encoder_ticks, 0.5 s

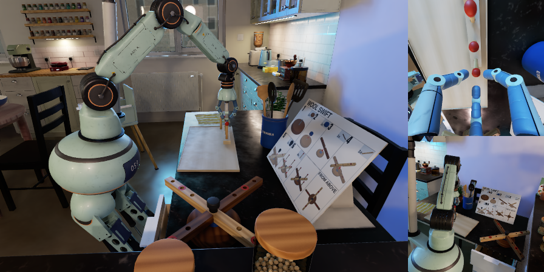R joints -36 35 91 -6 47 70, 431 322 145, 0 0 -100, 87 -50 0, 32, tips 0 -24 147, 21 12 146, -20 12 146. Torso joints 275. Base. Camera 462 -783 527, -12 91 -40, 99 12 -3
1640,2451,3082,1977,2584,2842,32,0,-24,147,21,12,146,-20,12,146,275,0,0,2048

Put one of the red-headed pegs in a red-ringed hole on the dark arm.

1642,2477,3083,1974,2557,2845,32,0,-24,147,20,12,147,-20,12,146,275,0,0,2048
